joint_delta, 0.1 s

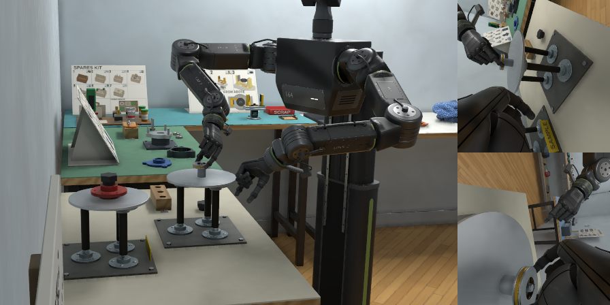R joints 94 30 -118 114 26 -38 30, 511 -2 210, 56 -10 -82, 18 98 0, 31, tips 12 10 105, 13 69 106, 5 37 53, -8 36 48, -18 35 43. L joints 43 58 -52 89 105 -50 -103, 559 252 181, 57 -10 -82, 18 98 0, 36, tips 12 -6 104, 13 -72 105, 5 -37 62, -8 -34 56, -18 -33 50. Torso joints 827. Base. Camera 1575 1510 649, -59 -78 -21, -80 60 2

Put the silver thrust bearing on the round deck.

R495494491493483504515485t501512499i501488499m500500500r500499501l500500500 L499500500499500500499499t500500500i500500500m500500500r500500499l500500500 B500500500
